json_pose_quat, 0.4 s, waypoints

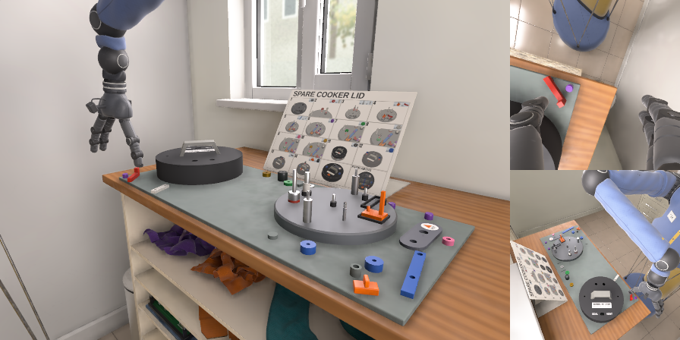R 407 300 74, -7 12 -99, -53 84 14, 152, tips 0 -92 176, 15 90 178, -15 90 178. Base. Camera 362 -701 278, 43 86 -27, 89 -45 -1
{"arm": {"position": [0.407, 0.300, 0.074], "rotation": [0.018, 0.276, -0.959, -0.068], "gripper": 0.152, "thumb": [0.000, -0.092, 0.176], "index": [0.015, 0.090, 0.178], "middle": [-0.015, 0.090, 0.178]}, "base": [0.000, 0.000, 0.000]}

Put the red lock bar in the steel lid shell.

{"arm": {"position": [0.413, 0.294, 0.074], "rotation": [0.013, 0.269, -0.961, -0.061], "gripper": 0.134, "thumb": [0.000, -0.078, 0.176], "index": [0.015, 0.077, 0.178], "middle": [-0.015, 0.078, 0.178]}}
